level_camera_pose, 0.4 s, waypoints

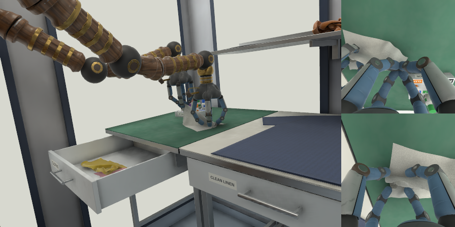R 156 255 1146, 0 100 0, 18 0 98, 54, tips 0 -38 178, 36 0 177, 0 35 177, -36 0 177. L 48 185 1286, 7 100 -1, -98 8 18, 4, tips 0 13 174, 11 4 174, -2 -10 174, -11 0 174. Base. Camera 1083, -2 17 99, 99 11 0
R539564536500600500518500598054t500500500i500500500m500500500r500500500 L512546572507600499402508518004t500500500i500500500m500500500r500500500 B500500500

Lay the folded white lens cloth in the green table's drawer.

R538564537500600500518500598047t500503501i498500502m500497501r502500502 L512546571507600499402508518000t500487491i476497483m502523484r523500484
